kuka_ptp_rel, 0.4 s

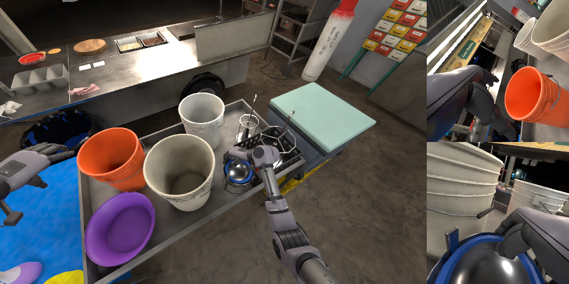R joints 24 5 83 50 -77 -28, 583 -152 180, -8 43 -90, 81 56 20, 0, tips 14 41 123, 21 55 125, 5 55 125, -11 51 122, -29 50 110. L joints 10 73 100 -103 44 150, 544 435 441, 46 19 -87, -79 54 -30, 96, tips 15 12 123, 26 -105 124, 5 -106 125, -16 -106 122, -40 -102 103. Torso joints 725. Base. Head -11 54. Camera 231 -14 893, 57 -11 -81, -19 -98 0

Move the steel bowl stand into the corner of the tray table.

R: PTP_REL {A1 2.87, A2 0.46, A3 10.83, A4 -0.20, A5 -9.26, A6 10.78}
R: SET_thumb({thumb_x 1.1, thumb_y 1.2, thumb_z -1.1})
R: SET_index({index_x 0.0, index_y -1.1, index_z -0.1})
R: SET_middle({middle_x 0.0, middle_y -1.1, middle_z -0.1})
R: SET_ring({ring_x 0.0, ring_y -0.3, ring_z -1.0})
L: PTP_REL {A1 -0.07, A2 0.07, A3 0.02, A4 0.04, A5 -0.06, A6 0.02}
